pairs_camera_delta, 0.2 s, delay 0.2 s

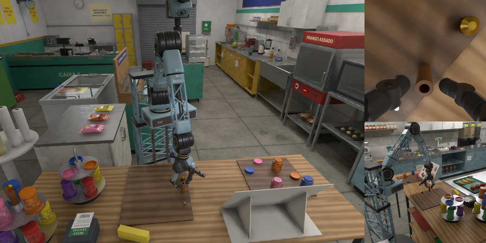R 5 336 1169, 0 89 45, 78 -28 56, 38, tips 0 -32 176, 30 124 157, 0 29 178, -30 122 160. Base. Camera 899, 0 -89 -45

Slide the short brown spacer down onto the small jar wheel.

position x=-1 y=+3 z=+1 rotation rx=-0.2 ry=+0.1 rz=+0.0 grip=-6 thumb thumb_x=+0 thumb_y=+4 thumb_z=+0 index index_x=+0 index_y=+1 index_z=-1 middle middle_x=+0 middle_y=-3 middle_z=+0 ring ring_x=+0 ring_y=+3 ring_z=-3 | base forward=+0 left=+0 turn_left=+0.0
